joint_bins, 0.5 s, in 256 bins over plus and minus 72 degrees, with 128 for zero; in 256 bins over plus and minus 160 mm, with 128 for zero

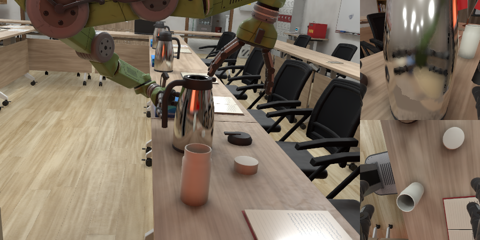R joints -18 41 48 19 126 157 146, 583 27 298, -20 16 -97, 96 -16 -23, 126, tips 18 -74 147, 18 74 147, -18 74 147, -18 -74 147. L joints 54 8 40 17 121 -130 19, 480 345 120, 56 -82 -14, -82 -57 0, 126, tips 18 81 143, 18 -81 143, -18 -81 143, -18 81 143. Torso joints 735. Camera 348 -845 465, 10 95 -31, 99 -8 7

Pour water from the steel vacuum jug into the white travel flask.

128 128 128 128 128 128 128 255 128 128 128 128 128 128 128 128 128 128 128 128 115 121 129 135 123 146 121 255 128 128 128 128 128 128 128 128 128 128 128 128 128
